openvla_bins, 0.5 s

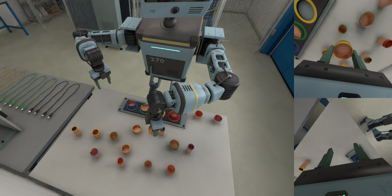R -275 -87 846, 1 65 76, 73 -52 44, 65. L 35 156 670, -1 67 75, 20 73 -65, 57. Base. Camera 727, 0 -66 -75

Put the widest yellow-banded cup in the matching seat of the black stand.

128 128 128 128 128 128 151 149 77 198 128 128 128 108 128 128 128
